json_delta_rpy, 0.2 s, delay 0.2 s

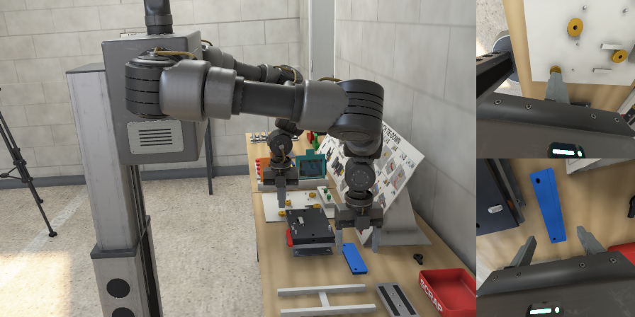R 511 -98 47, 0 0 -100, 100 1 0, 80. L 348 205 44, 0 0 -100, 99 -17 0, 0. Base. Camera 232 -1069 637, -1 95 -32, 100 -1 -6

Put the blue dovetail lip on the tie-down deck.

{"right": {"position": {"x": -0.1, "y": -0.7, "z": -11.4}, "grip": 0.42}}
